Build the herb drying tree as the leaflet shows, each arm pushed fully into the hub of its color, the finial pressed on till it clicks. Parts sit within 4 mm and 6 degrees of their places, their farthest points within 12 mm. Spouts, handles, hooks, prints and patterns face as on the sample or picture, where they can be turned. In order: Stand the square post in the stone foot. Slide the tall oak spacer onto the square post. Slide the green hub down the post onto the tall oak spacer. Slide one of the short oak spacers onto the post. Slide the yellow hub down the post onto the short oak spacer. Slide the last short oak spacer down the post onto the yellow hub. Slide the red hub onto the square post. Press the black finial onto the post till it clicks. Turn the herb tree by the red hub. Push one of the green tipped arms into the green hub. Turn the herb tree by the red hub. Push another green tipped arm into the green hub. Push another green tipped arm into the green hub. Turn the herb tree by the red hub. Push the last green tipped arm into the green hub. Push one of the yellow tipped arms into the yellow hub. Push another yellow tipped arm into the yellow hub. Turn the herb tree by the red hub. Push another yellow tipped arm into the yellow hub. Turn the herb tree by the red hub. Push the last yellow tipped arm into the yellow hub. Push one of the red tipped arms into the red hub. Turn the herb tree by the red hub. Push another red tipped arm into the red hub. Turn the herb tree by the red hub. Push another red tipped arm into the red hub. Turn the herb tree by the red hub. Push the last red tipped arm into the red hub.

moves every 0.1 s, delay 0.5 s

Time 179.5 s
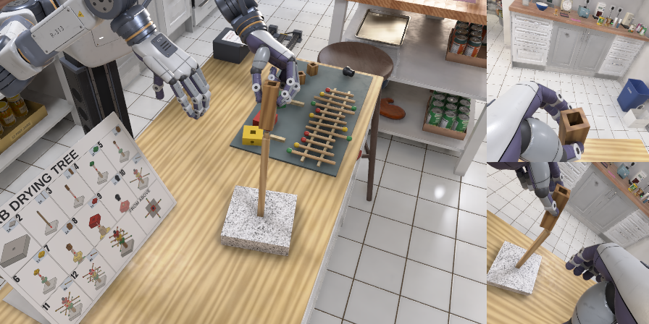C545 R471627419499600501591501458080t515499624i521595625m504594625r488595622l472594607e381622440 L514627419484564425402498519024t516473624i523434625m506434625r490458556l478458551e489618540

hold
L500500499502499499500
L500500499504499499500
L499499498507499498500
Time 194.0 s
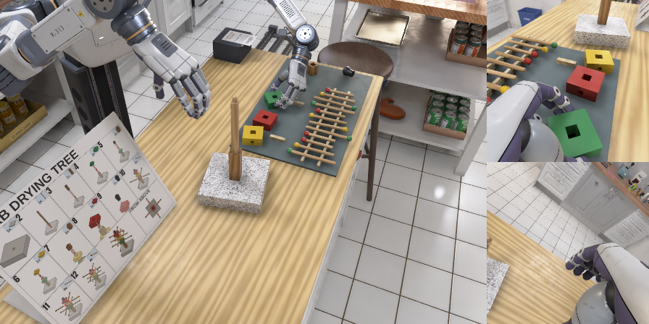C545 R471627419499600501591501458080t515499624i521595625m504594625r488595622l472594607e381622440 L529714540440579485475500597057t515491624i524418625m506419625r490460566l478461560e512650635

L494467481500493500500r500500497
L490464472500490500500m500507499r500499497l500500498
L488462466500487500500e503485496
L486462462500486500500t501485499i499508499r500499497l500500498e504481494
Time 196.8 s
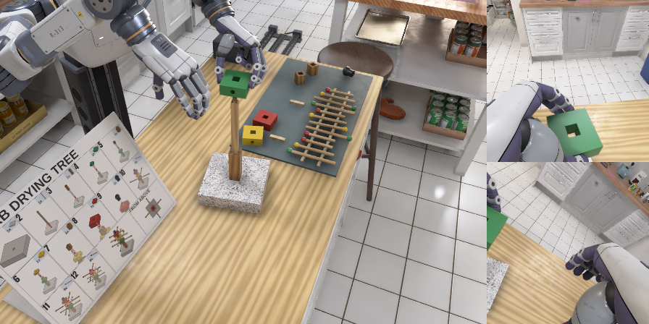C545 R471627419499600501591501458080t515499624i521595625m504594625r488595622l472594607e381622440 L497637448487580442402499521054t515489624i524419625m506419625r490458556l478458551e499600563

hold
L500501500499500500500t502484498r499499500
L500503500
L500505500498500500500
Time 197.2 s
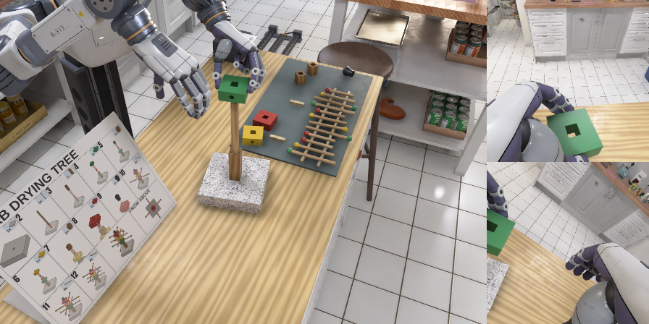C545 R471627419499600501591501458080t515499624i521595625m504594625r488595622l472594607e381622440 L497638447488580442402500520054t515489624i524419625m506419625r490458556l478458551e498600561

L500506499498500500500
L500507499498500500500
L500506500
L500506501
L500505501
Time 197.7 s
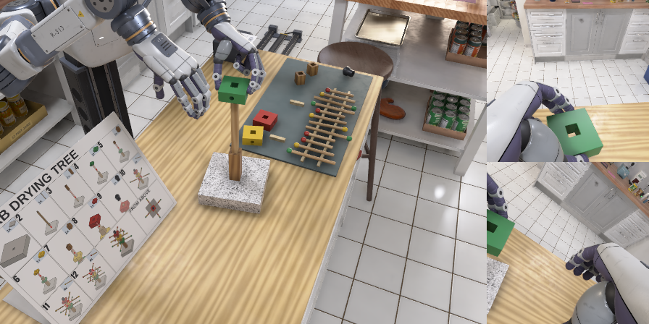C545 R471627419499600501591501458080t515499624i521595625m504594625r488595622l472594607e381622440 L497639447488580441402500520054t516488624i524419625m506419625r490457556l478458551e499601561

L500506500
L500506500
L500506500
L500506500e500499500
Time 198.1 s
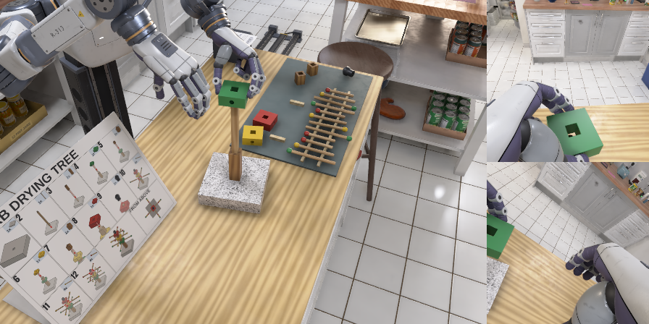C545 R471627419499600501591501458080t515499624i521595625m504594625r488595622l472594607e381622440 L497641447488578439402500520054t516488624i524419625m506419625r490457556l478458551e500602562

L500505500
hold
hold
hold
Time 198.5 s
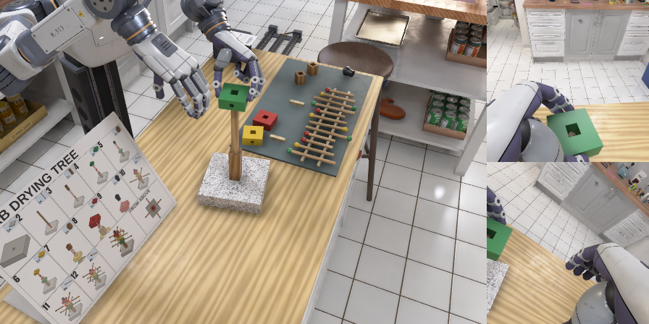C545 R471627419499600501591501458080t515499624i521595625m504594625r488595622l472594607e381622440 L497644447488578439402501520054t516488624i524419625m506419625r490457556l478458551e500603561

L500504500
L500509500
L500519501
L500527502499500500500
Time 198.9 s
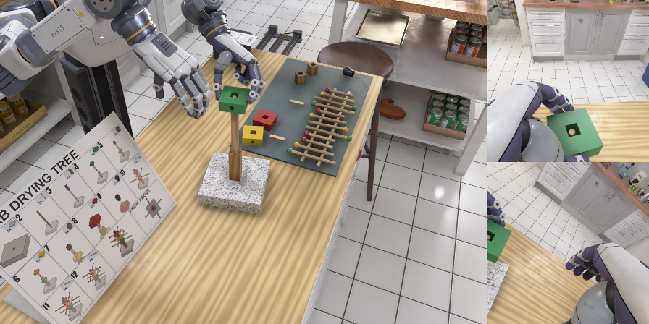C545 R471627419499600501591501458080t515499624i521595625m504594625r488595622l472594607e381622440 L497645447488578439402500520054t516488624i524419625m506419625r490457556l478458551e500603561

L500536502e506514499
L500540502e505516497
L499541502499500500500t500485498e505518497
L499542503e506521497
L500540503e505520497
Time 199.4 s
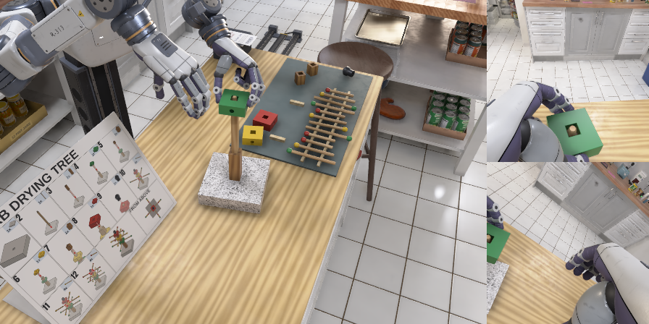C545 R471627419499600501591501458080t515499624i521595625m504594625r488595622l472594607e381622440 L497650447488578439402500520054t516488624i524419625m506419625r490457556l478458551e502606561

L500538503499500500500e505521497
L500532502e503517497
L500525502
L500515501
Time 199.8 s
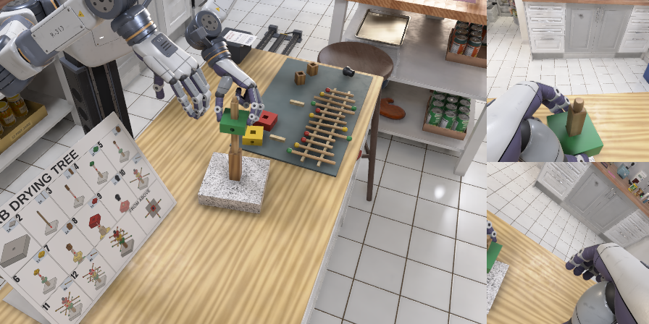C545 R471627419499600501591501458080t515499624i521595625m504594625r488595622l472594607e381622440 L497665448488578438402501520054t516488624i524419625m506419625r490457556l478458551e504613560

L500507501
L500503500
hold
hold
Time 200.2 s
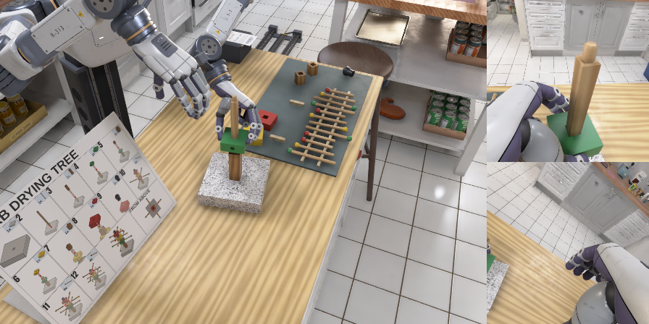C545 R471627419499600501591501458080t515499624i521595625m504594625r488595622l472594607e381622440 L497678449488577437402501520054t516488624i524419625m506419625r490457556l478458551e505619559

hold
Lt500489499i499507499m500505499
Lt500496500i500502500m500502500
Lt500501500i500499500m500499500
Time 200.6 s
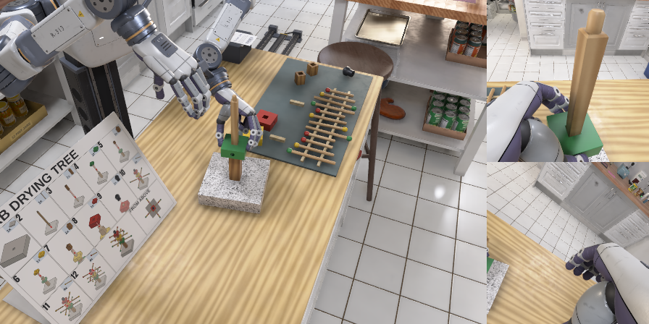C545 R471627419499600501591501458080t515499624i521595625m504594625r488595622l472594607e381622440 L497682449488577437402501520054t516488624i524419625m507419625r490457556l478458551e505622558

Lt500503500i500497500m500497500
Lt500505500i500495500m500495500
L500500500t500509500i500490500m500490500r500502503l501502504
Lt500507500i500493500m500493500r500501503l500501503
Lt499504500r500502507l501502506
Lr500500504
Lr500500504l500500503
Lr500500502l500500502
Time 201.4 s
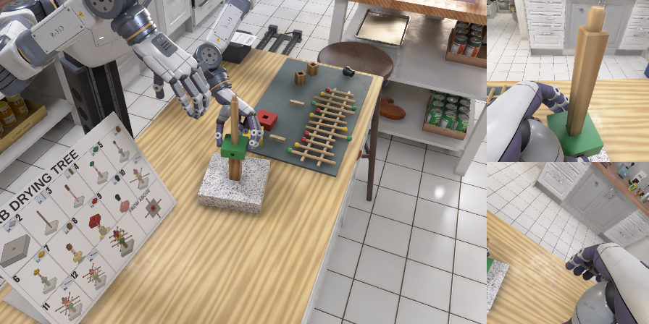C545 R471627419499600501591501458080t515499624i521595625m504594625r488595622l472594607e381622440 L497683449488577437402501520066t516494624i524413625m507413625r490457557l478459551e505622558

Lr500500502
hold
L500499501r500501501l501500501
L500498502r500501501
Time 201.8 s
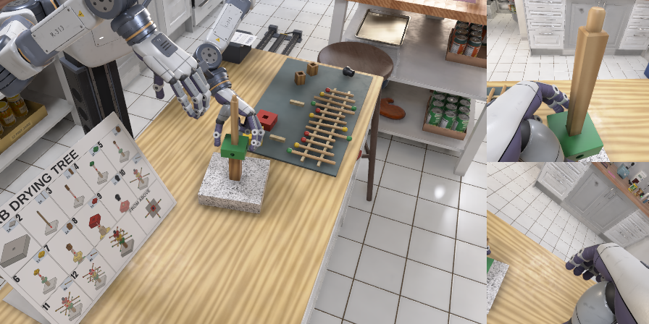C545 R471627419499600501591501458080t515499624i521595625m504594625r488595622l472594607e381622440 L497683449488577437402501520074t515498624i524409625m507409625r490459563l479461557e505622558

L501494505
L502489509r500500501l500500501
L504484516500501500500r500500501
L507481522500502500500t500493500i500507500m500506500e509484525
L512483531500505500500t500487500i500513500m500512500e513486535
L516487538499508501500i500513500m500512500e517490548
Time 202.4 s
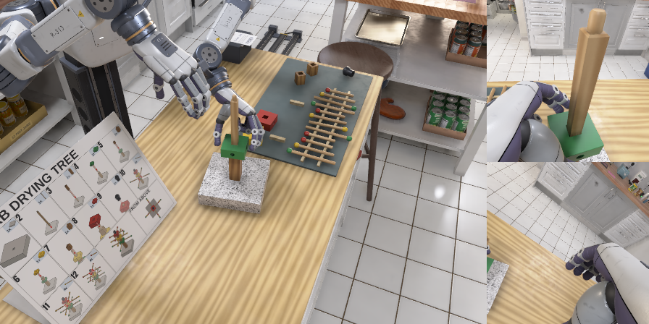C545 R471627419499600501591501458080t515499624i521595625m504594625r488595622l472594607e381622440 L497682450488577437402501520074t515498624i524409625m507409625r490459565l479461559e506621559

L522495545499511501500t500499500i500501500m500501500e519498558
L527499549499512501500t500495500i499503500m500502500r500500499l501500499e517501565
L529502553500514501500t500497500i500503500m500504500r500501500l501500500e513504569
L528503553500514501500m500505500e507504568
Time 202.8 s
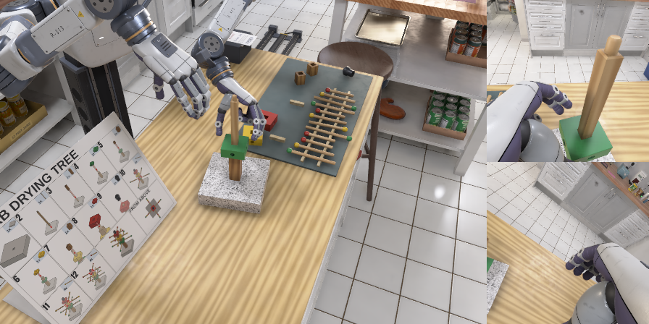C545 R471627419499600501591501458080t515499624i521595625m504594625r488595622l472594607e381622440 L498677455487577437402501521072t515497624i524410625m507410625r490460566l478461560e508618565

L528506552500514501500i500501500m500501500e501502563
L528508551500514501500t500492499i500504500m500503499r500499498l500500499e498506560
L525509546500514501500t500498500i500501500m500502500r500499500l500501500e495506550
L523511542500512501500t500494499i500504499m499505499r500499498l500500499
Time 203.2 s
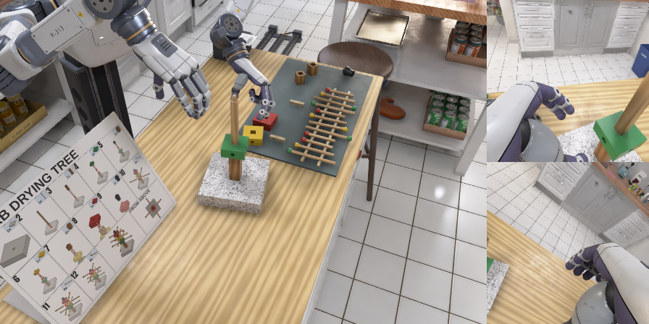C545 R472627419499600501591501458080t515499624i521595625m504594625r488595622l472594607e381622440 L508674474477576439407501536052t515487624i524420625m507419625r490460566l479461559e516616593

L521510537499511500500t500503500i500498500m500499500r500500501l500500501
L520510535499510500500e495518533
L519511534500510500500t500504501e496533533
L520512537500511501500m500499501e494539534
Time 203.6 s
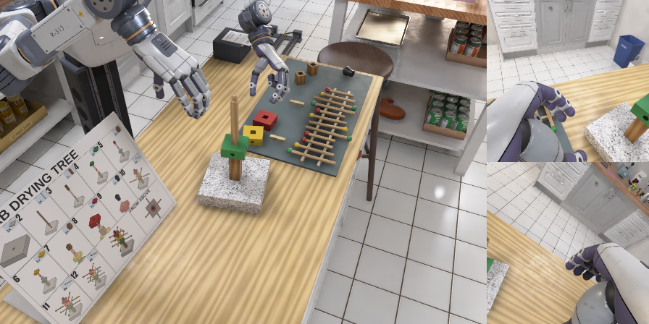C545 R471627419499600501591501458080t515499624i521595625m504594625r488595622l472594607e381622440 L518676495465576445415499553041t515481624i524425625m507423625r490460565l479461559e516618617

L523514543500513501500
L525515548499514501500
L526516550499515500500
L526515550499515500500
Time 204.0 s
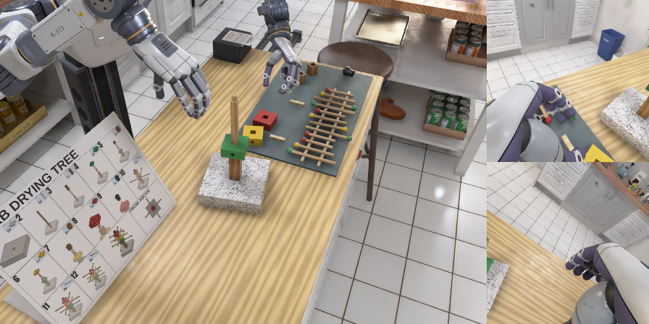C545 R471627419499600501591501458080t515499624i521595625m504594625r488595622l472594607e381622440 L526680510457575449423499564043t515482624i524424625m507424625r490460566l479461560e514624630

L527515550499515501500
L526515549499515501500
L527516550499515501500e504504494
L527516549499515500500
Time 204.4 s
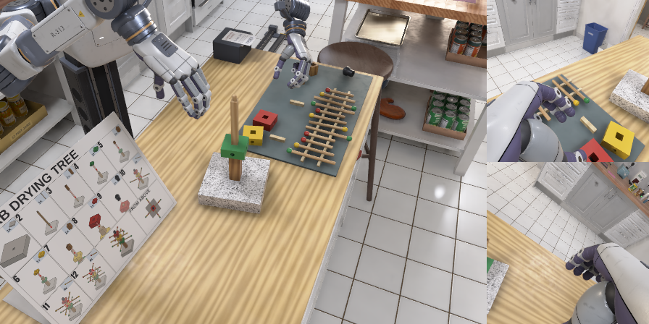C545 R472627419499600501591501458080t515499624i521595625m504594625r488595622l472594607e381622440 L535686527448574457435498576044t515483625i524424625m506423626r490460566l479461560e510637641

L526516548500515500500
L522517543500513500500e509518481
L517517535500511501500e505521482
L511516526500508501500e503519485
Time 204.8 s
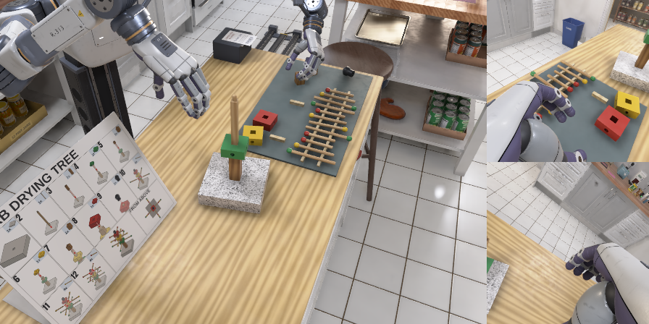C545 R471627419499600501591501458080t515499624i521595625m504594625r488595622l472594607e381622440 L545691548439573467452499588044t515483625i524424625m506423626r490460566l479461560e509640642

L505512514e501513491
L501508506
L499504502501501500500
hold
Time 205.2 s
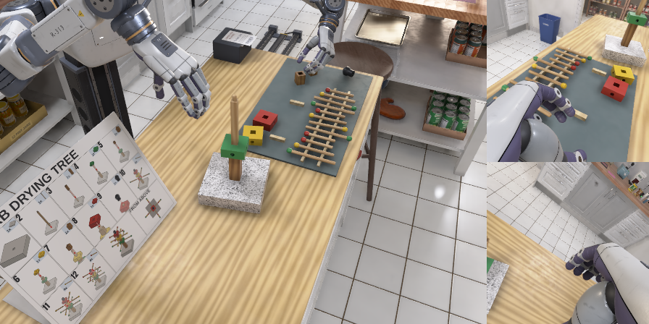C545 R471627419499600501591501458080t515499624i521595625m504594625r488595622l472594607e381622440 L555698566434572478469500595044t515483625i524424625m506423626r490460566l479461560e512646636

hold
hold
L500502499
L498505499
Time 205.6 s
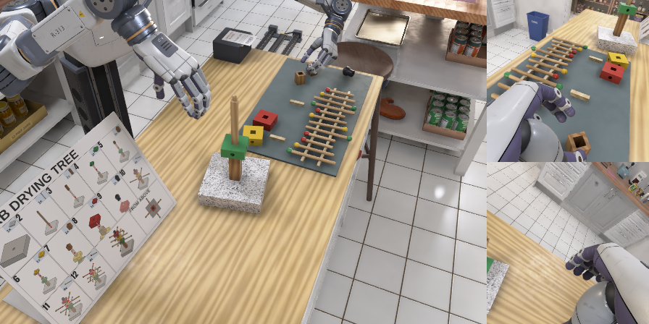C545 R471627419499600501591501458080t515499624i521595625m504594625r488595622l472594607e381622440 L557702572432571482474500596044t515483625i524424625m506423626r490460566l479461560e513650633

L497510499e497507502
L496513499500500499500e496509504
L495516499e497508503
L493517498
L493517498
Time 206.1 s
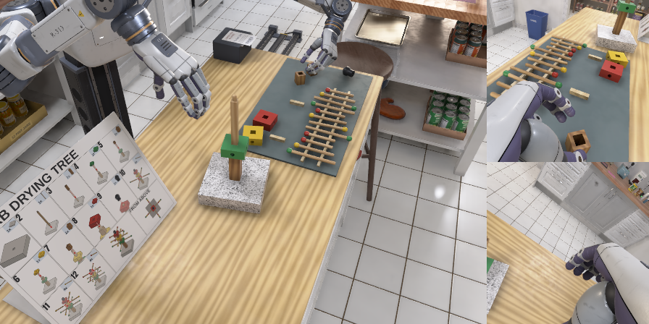C545 R471627419499600501591501458080t515499624i521595625m504594625r488595622l472594607e381622440 L557703572432572482474499597044t515483625i524424625m506423626r490460566l479461560e513650633

L494514498t500494500i500505500m500506500
L497510499
L498506499t500494500m500506500
L499503500t500495500i500504500m500506500
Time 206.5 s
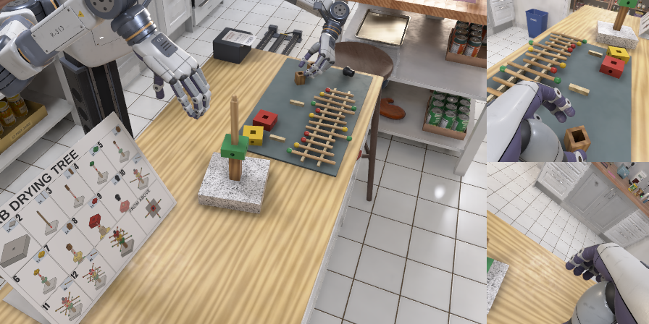C545 R471627419499600501591501458080t515499624i521595625m504594625r488595622l472594607e381622440 L555708571433572482474500597044t515483625i524424625m506423626r490460566l479461560e512653634

Lt500495500i500504500m500506500
Lt500495500i500504500m500506500
Lt500498500i500504500m500503500
Lt500500499i500504500m500500499
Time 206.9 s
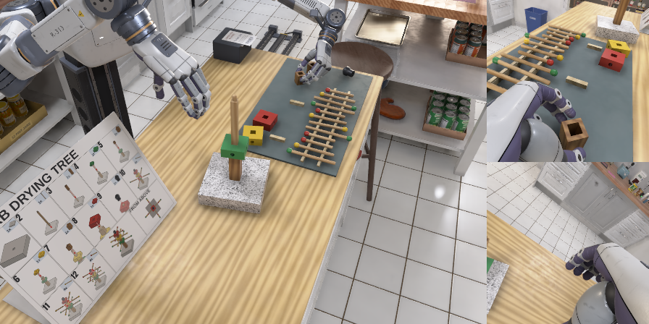C545 R471627419499600501591501458080t515499624i521595625m504594625r488595622l472594607e381622440 L553713571433572482474500597035t515478625i524428625m506428626r490460566l479461560e512654634

L500499500i500505500m500500499
L500496500t500494499i500501500m500503499
L500491499t501488498i499501499m500506499r500500498l500500498
L499486499500499500500t501484497i499503499m500508498r500500497l501500497
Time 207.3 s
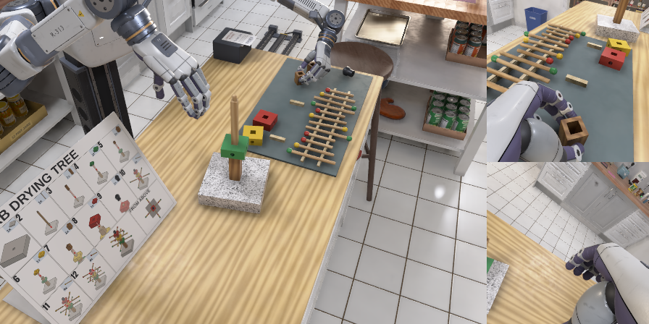C545 R471627419499600501591501458080t515499624i521595625m504594625r488595622l472594607e381622440 L553714571433572482474500597027t515475625i524432625m506433626r490460566l479461560e512655634

L497480494500498500500t501485496i499506498
L494476487500496500500m499509497r500500497l501499497
L489473476500494500500r500500497
L484473467500491500500t501487497l501500498
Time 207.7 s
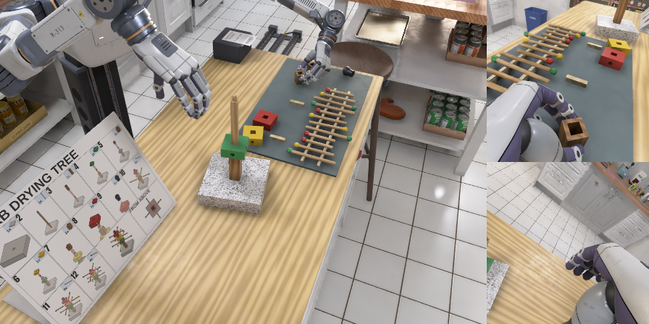C545 R472627419499600501591501458080t515499624i521595625m504594625r488595622l472594607e381622440 L553713571433572482474500597026t515475624i524434626m507434625r490460566l479461560e511654635

L480472459500489500500t501486497r500500497l500500498
L479472455500488500500
L478471453499487500500r500499497l500500498
L478472453499487500500
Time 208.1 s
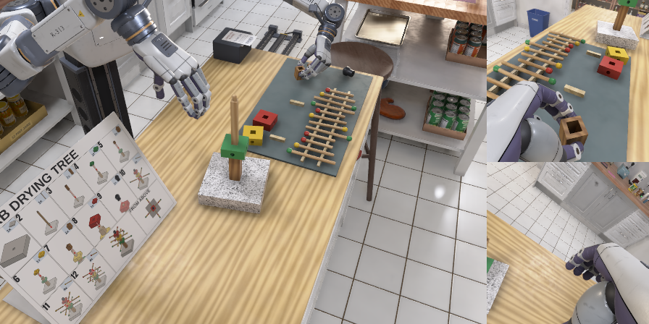C545 R471627419499600501591501458080t515499624i521595625m504594625r488595622l472594607e381622440 L551705567434572480471499596024t515473624i524434625m507434626r490460562l479460556e510650640

L478471453500487500500r500499498l500499498
L478471453500487500500
L477472453500487500500e506489491
L477472453499487500500r500499499l500499499
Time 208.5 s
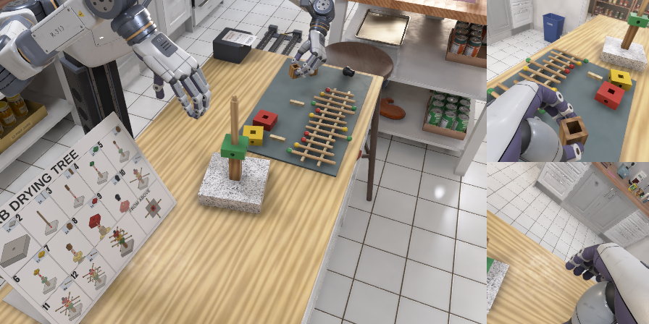C545 R471627419499600501591501458080t515499624i521595625m504594625r488595622l472594607e381622440 L544694551437572471457499590024t515473625i524434625m506435626r490460559l479460554e508646644

L477471452499487500500
L477472453500487501500
L477472453500487501500r499499499
L478472452500487500500
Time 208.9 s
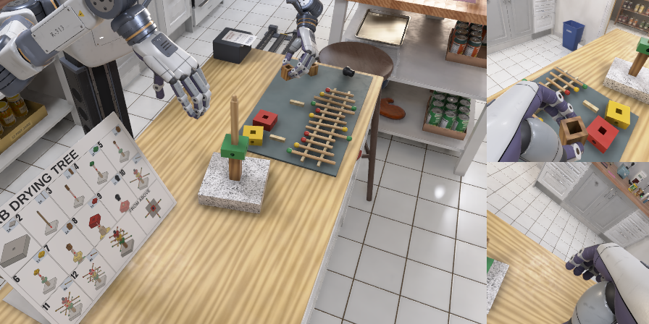C545 R471627419499600501591501458080t515499624i521595625m504594625r488595622l472594607e381622440 L535683532444573460442500582024t515473625i524434625m506435626r490459557l478459552e509644642

L478472453500487500500e512482461
L478471452500487500500
L477471453500487500500
L478472453500487500500
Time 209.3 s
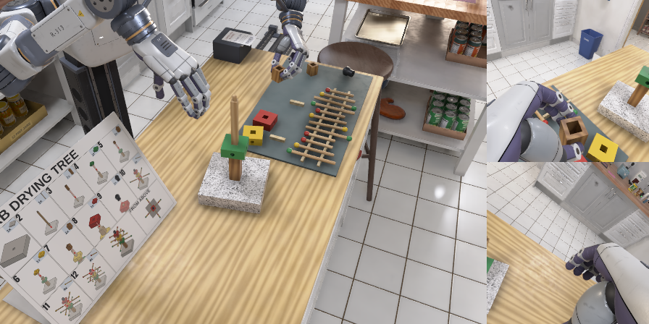C545 R471627419499600501591501458080t515499624i521595625m504594625r488595622l472594607e381622440 L526671513451572451429500570024t515473625i524434625m506435626r490458556l478458551e514639633

L478472453500487500500
L478472452500487500500
L477471452500487500500e494477440
L477472452500487500500e489475441
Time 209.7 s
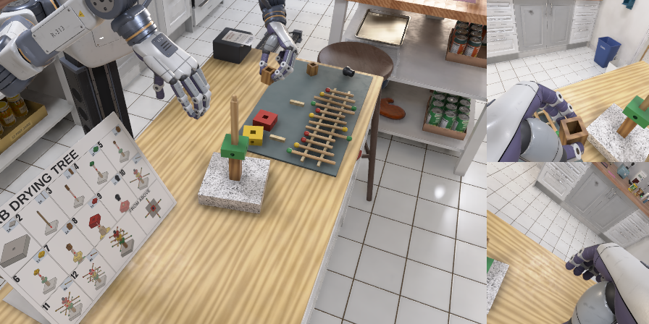C545 R471627419499600501591501458080t515499624i521595625m504594625r488595622l472594607e381622440 L518660494460573444418500558024t515473625i524434625m506435626r490457556l478458551e518632616

L477473453500487500500e484476441
L478476455500488500500e479479442
L480479460500489500500
L484486468500491500500
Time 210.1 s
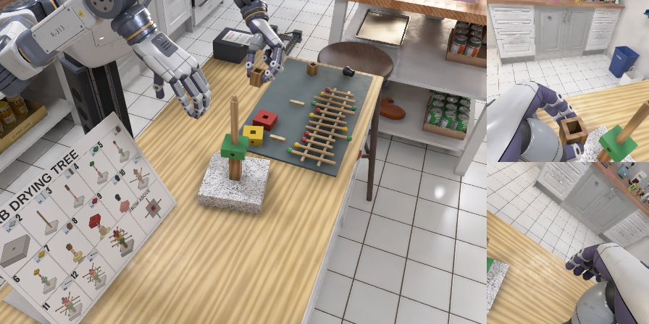C545 R472627419499600501591501458080t515499624i521595625m504594625r488595622l472594607e381622440 L509649475471573438410500543024t515473625i524434625m506435626r490457556l478458551e518625593

L490494479500494500500t500486496m500509496
L495499489
L499502496
L500502500
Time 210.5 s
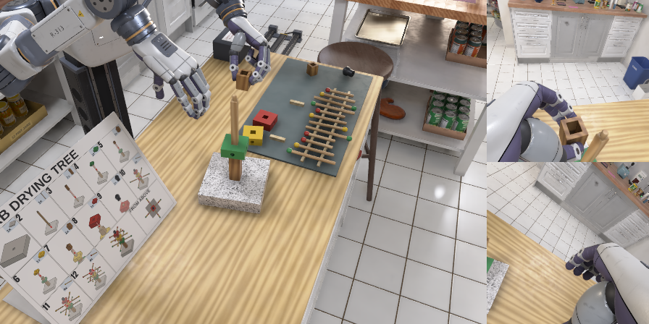C545 R471627419499600501591501458080t515499624i521595625m504594625r488595622l472594607e381622440 L501639456482573434404500527024t515473625i524434625m506435626r490457556l478458551e510616571

hold
hold
hold
L500501500500500499500
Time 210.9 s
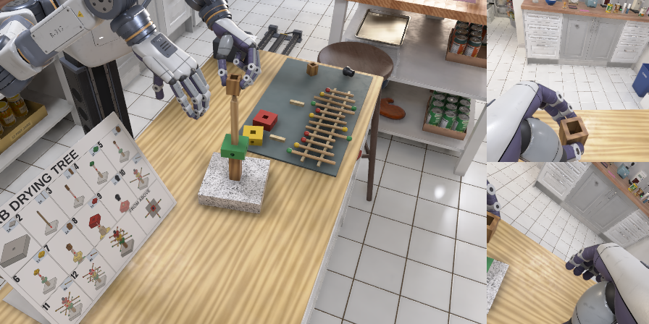C545 R471627419499600501591501458080t515499624i521595625m504594625r488595622l472594607e381622440 L497636449486573433402500520024t515474625i523434625m507435625r490457556l478458551e506615563

L501503500
L501505500500501499500
L501507499500501499500
L500506499
L500506500500500499500
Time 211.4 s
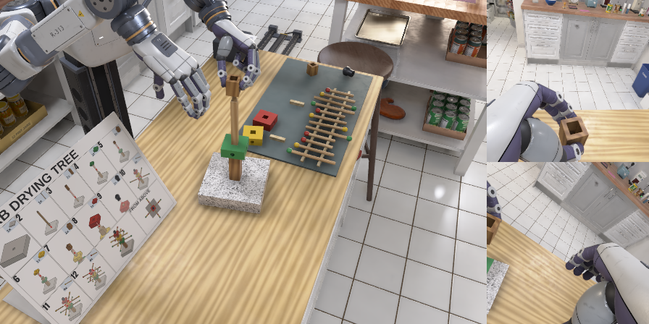C545 R471627419499600501591501458080t515499624i521595625m504594625r488595622l472594607e381622440 L497637449486573433402500520024t515474624i523434625m507435625r490457556l478458551e506615563

L500506500
L500506500
L500506500
L499506500
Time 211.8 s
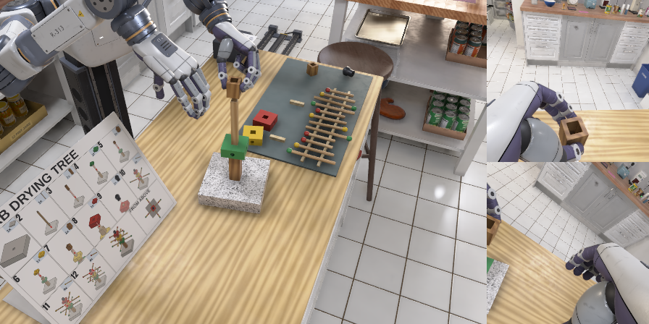C545 R471627419499600501591501458080t515499624i521595625m504594625r488595622l472594607e381622440 L497639448487573433402501521024t515474624i523434625m507435625r490457556l478458551e507616563

L500506500
L500506500e500499501
L500504500
L500502500
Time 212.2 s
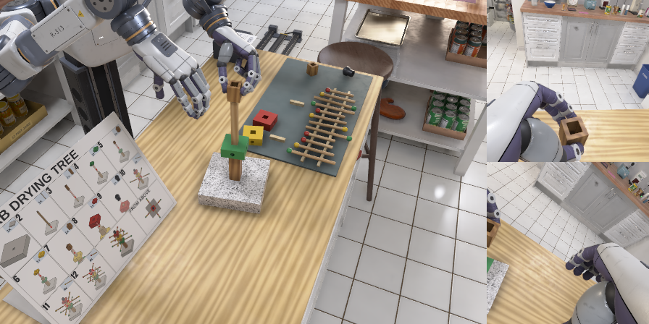C545 R471627419499600501591501458080t515499624i521595625m504594625r488595622l472594607e381622440 L497641448487573433402502521024t515474624i523434625m507435625r490457556l478458551e507618563

hold
hold
L500504500
L500508500
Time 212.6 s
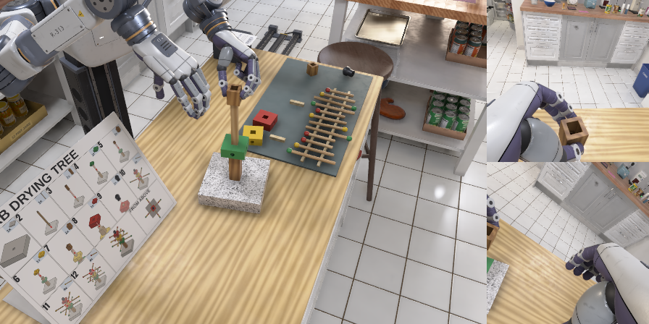C545 R471627419499600501591501458080t515499624i521595625m504594625r488595622l472594607e381622440 L497643448487573433402502521024t515474624i523434625m507435625r490457556l478458551e507618564

L500516501
L500522501
L500530501
L500533501e504516501
L500536501e504517502
